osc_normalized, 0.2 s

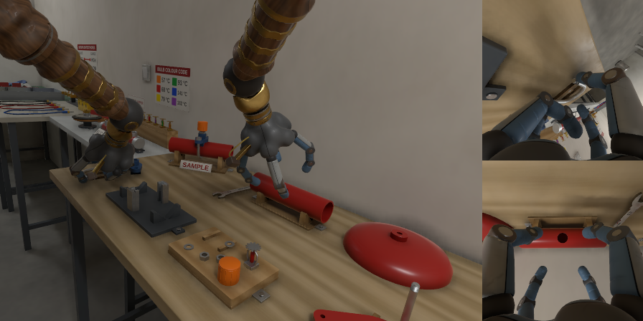R 779 -174 1003, 57 0 -82, 59 70 41, 110, tips 0 -65 179, 65 0 179, 0 64 179, -65 0 179. L 502 289 900, -1 64 -77, -100 -2 0, 76, tips 0 50 179, -26 0 113, 0 -46 181, -60 0 179. Base. Camera 199 -593 1238, 69 67 -29, 71 -69 9

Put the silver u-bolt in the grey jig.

[0.000, 0.000, 0.000, 0.000, 0.000, 0.000, -0.13, 0.000, 0.000, 0.000, 0.000, 0.000, 0.000, 0.000, 0.000, 0.000, 0.000, 0.000, 0.000, 0.000, 0.000, 0.000, 0.000, 0.000, 0.000, 0.38, 0.000, -0.024, -0.006, 0.000, 0.000, 0.000, 0.000, 0.000, 0.000, 0.000, 0.000, 0.000, 0.000, 0.000, 0.000]
